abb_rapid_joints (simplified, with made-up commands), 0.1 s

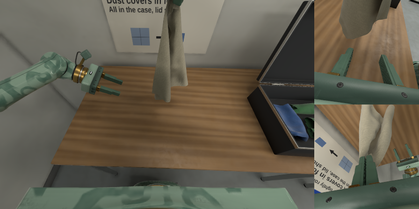R joints 126 19 -79 84 142 -122 43, 506 -50 469, 32 12 -94, -88 41 -25, 2. L joints 64 56 -63 96 145 -70 -50, 491 163 186, 1 -86 -50, -100 -2 1, 54. Torso joints 321. Base. Head 0 54. Camera 146 0 547, 58 0 -81, 0 -100 0
T_ROB_R: MoveAbsJ [125.7,19.4,-78.9,84.0,142.1,-121.7,43.0], v10, fine, tool0;
T_ROB_R: g_MoveTo 1.8;
T_ROB_L: MoveAbsJ [63.8,56.2,-63.0,95.8,145.4,-69.7,-50.4], v10, fine, tool0;
T_ROB_L: g_MoveTo 54.0;
Set_torso [320.9];
Set_base [0.0,0.0,0.0];
Set_head [0.1,54.4];

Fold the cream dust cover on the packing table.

T_ROB_R: MoveAbsJ [125.7,19.5,-78.9,84.1,142.1,-121.7,43.1], v10, fine, tool0;
T_ROB_R: g_MoveTo 0.0;
